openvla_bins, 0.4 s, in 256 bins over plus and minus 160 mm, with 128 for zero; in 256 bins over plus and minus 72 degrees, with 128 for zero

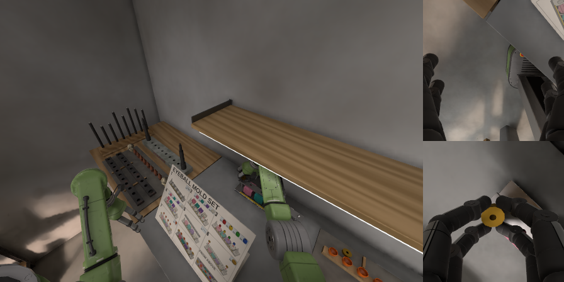R 177 199 814, -20 60 77, 98 15 13, 4, tips 19 -10 146, 18 11 147, -18 10 146, -18 -11 147. L -353 324 582, 0 80 59, 100 4 -6, 126, tips 18 74 147, 18 -74 147, -18 -74 147, -18 74 147. Base. Camera 743, 0 -80 -59

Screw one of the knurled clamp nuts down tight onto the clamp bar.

128 130 129 125 129 126 6 128 128 128 128 128 128 128 128 128 128 128 128 128 128 128 128 128 128 255 128 128 128 128 128 128 128 128 128 128 128 128 128 128 128
